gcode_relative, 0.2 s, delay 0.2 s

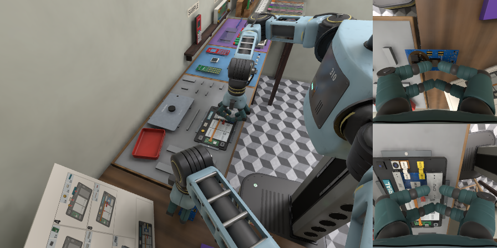R 338 -69 16, 0 7 -100, -99 12 1, 13, tips 19 -15 109, 19 14 109, -19 6 108, -19 -6 108. L 416 304 31, 14 -1 -99, 12 99 1, 8, tips 19 12 109, 19 -12 109, -19 -6 107, -19 6 107. Base. Camera 318 499 586, 24 -64 -73, -95 -30 -5

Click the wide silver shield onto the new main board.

T1 G91 G1 X-0.4 Y0.2 Z-0.8 A0.0 B0.0 C0.0 S0.0
T2 G91 G1 X-0.1 Y-0.3 Z0.2 A0.0 B0.0 C0.0 S0.0
